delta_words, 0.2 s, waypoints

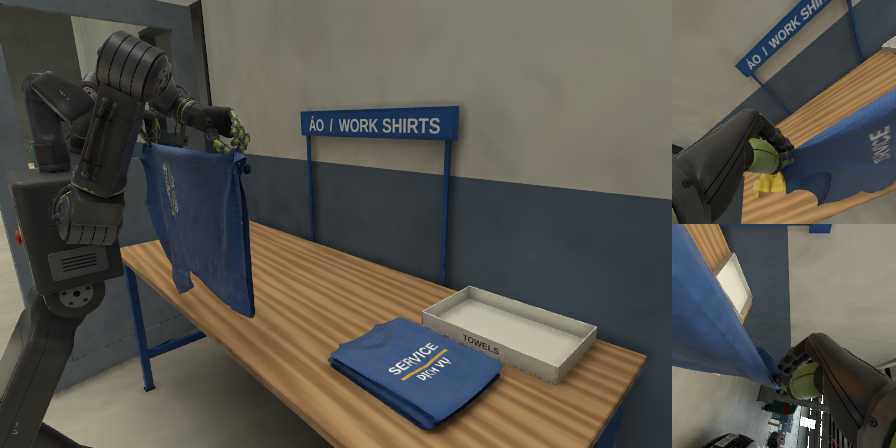R -231 78 911, 39 59 -71, 90 -9 42, 0, tips 13 43 123, 20 58 126, 4 58 126, -13 49 121, -28 52 109. L -603 76 1356, 15 98 11, -75 18 -64, 0, tips 15 -37 126, 21 -51 126, 5 -51 127, -12 -47 122, -28 -49 109. Base. Camera 619, -1 26 96, 100 3 0

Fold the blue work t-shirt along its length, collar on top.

R near 2 tipaway 0 close 1t506532483i500477490m501488494r500501500l500501500 L left 1 up 1 near 1 tipaway 1 open 1t505458477i497523489m500514493r500500500l500499500 B468529500
